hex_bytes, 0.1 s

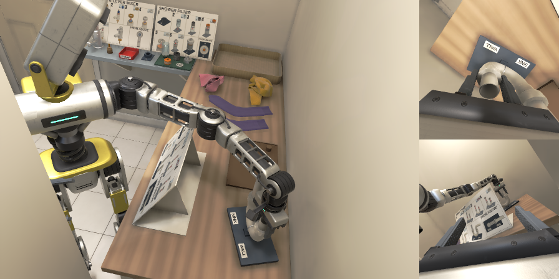R -372 787 550, 97 -26 3, 14 41 -90, 110. L 245 792 492, 0 100 0, -39 0 92, 49. Base. Camera 923, 6 67 74, 100 -10 0

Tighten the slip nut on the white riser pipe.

8008008008008008000008008008008007FF8F7A3D800800800
